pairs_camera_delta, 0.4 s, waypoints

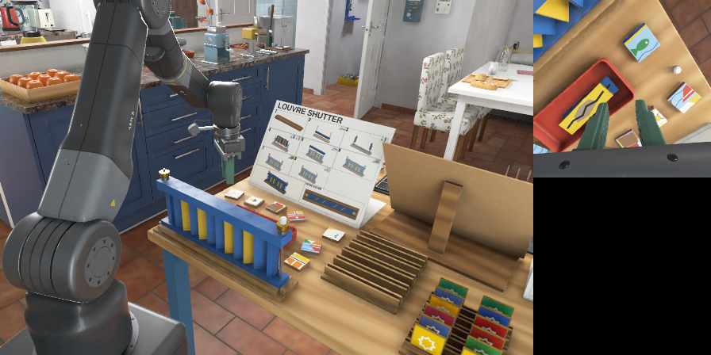R -107 -3 1092, -2 89 45, -34 -43 84, 30. Base. Camera 1429, 3 -89 -45

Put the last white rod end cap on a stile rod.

position x=-32 y=+21 z=+89 rotation rx=+1.1 ry=-31.2 rz=-15.7 | base forward=+0 left=+0 turn_left=+0.0
